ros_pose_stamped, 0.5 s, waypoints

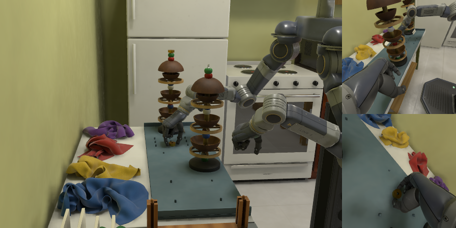R 569 -161 27, 0 0 -100, 95 32 0, 19, tips 15 23 124, 16 71 125, 6 43 74, -10 40 66, -22 39 59. L 354 217 140, -29 -31 -91, -72 70 0, 19, tips 15 -23 125, 16 -71 125, 6 -43 74, -10 -40 66, -22 -39 60. Base. Camera 747 1347 601, -11 -95 -28, -99 11 1
right_pose: {position: {x: 0.5689, y: -0.1612, z: 0.0267}, orientation: {x: -0.583, y: -0.813, z: 0.000, w: 0.001}}
right_gripper: {position: 0.0194}
right_thumb: {thumb_x: 0.0150, thumb_y: 0.0227, thumb_z: 0.1240}
right_index: {index_x: 0.0156, index_y: 0.0712, index_z: 0.1255}
right_middle: {middle_x: 0.0064, middle_y: 0.0430, middle_z: 0.0742}
right_ring: {ring_x: -0.0096, ring_y: 0.0398, ring_z: 0.0659}
right_little: {little_x: -0.0215, little_y: 0.0393, little_z: 0.0590}
left_pose: {position: {x: 0.3535, y: 0.2168, z: 0.1399}, orientation: {x: 0.379, y: -0.900, z: 0.085, w: 0.200}}
left_gripper: {position: 0.0194}
left_thumb: {thumb_x: 0.0148, thumb_y: -0.0227, thumb_z: 0.1248}
left_index: {index_x: 0.0155, index_y: -0.0712, index_z: 0.1255}
left_middle: {middle_x: 0.0064, middle_y: -0.0431, middle_z: 0.0738}
left_ring: {ring_x: -0.0097, ring_y: -0.0402, ring_z: 0.0660}
left_little: {little_x: -0.0216, little_y: -0.0389, little_z: 0.0596}
base: {forward: 0.0000, left: 0.0000, turn_left: 0.000}

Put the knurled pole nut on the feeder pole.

right_pose: {position: {x: 0.5691, y: -0.1611, z: 0.0271}, orientation: {x: -0.583, y: -0.812, z: 0.000, w: 0.001}}
right_gripper: {position: 0.0109}
right_thumb: {thumb_x: 0.0151, thumb_y: 0.0299, thumb_z: 0.1246}
right_index: {index_x: 0.0148, index_y: 0.0674, index_z: 0.1257}
right_middle: {middle_x: 0.0064, middle_y: 0.0432, middle_z: 0.0736}
right_ring: {ring_x: -0.0096, ring_y: 0.0399, ring_z: 0.0657}
right_little: {little_x: -0.0213, little_y: 0.0394, little_z: 0.0587}
left_pose: {position: {x: 0.3537, y: 0.2170, z: 0.1399}, orientation: {x: 0.379, y: -0.900, z: 0.085, w: 0.200}}
left_gripper: {position: 0.0193}
left_thumb: {thumb_x: 0.0147, thumb_y: -0.0228, thumb_z: 0.1248}
left_index: {index_x: 0.0155, index_y: -0.0710, index_z: 0.1254}
left_middle: {middle_x: 0.0063, middle_y: -0.0431, middle_z: 0.0737}
left_ring: {ring_x: -0.0098, ring_y: -0.0402, ring_z: 0.0660}
left_little: {little_x: -0.0215, little_y: -0.0388, little_z: 0.0597}
